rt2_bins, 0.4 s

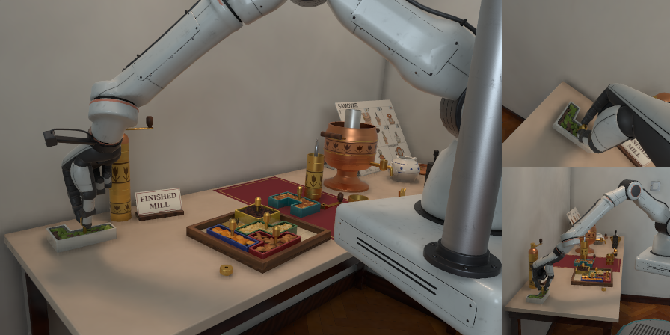R 526 599 62, 0 0 -100, 94 33 0, 0, tips 22 52 176, 22 83 178, 9 61 101, -14 57 89, -30 56 80. Camera -393 597 407, 89 -38 -25, -38 -92 4

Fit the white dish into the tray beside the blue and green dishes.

0 128 127 139 128 128 128 255 128 128 128 128 128 128 128 128 123 128 129 124 128 129 125
